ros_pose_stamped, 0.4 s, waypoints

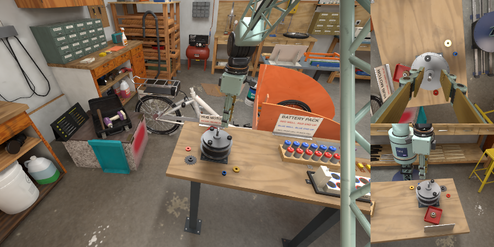R 751 290 256, 1 0 -100, -99 11 -1, 46. Base. Camera 61 241 732, 74 29 -60, 36 -93 0
pose: {position: {x: 0.7510, y: 0.2900, z: 0.2557}, orientation: {x: -0.667, y: 0.745, z: -0.001, w: 0.004}}
gripper: {position: 0.0457}
base: {forward: 0.0000, left: 0.0000, turn_left: 0.000}

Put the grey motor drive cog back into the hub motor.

pose: {position: {x: 0.6905, y: 0.3827, z: 0.2438}, orientation: {x: -0.882, y: 0.472, z: 0.001, w: 0.000}}
base: {forward: 0.0000, left: 0.0001, turn_left: 0.000}
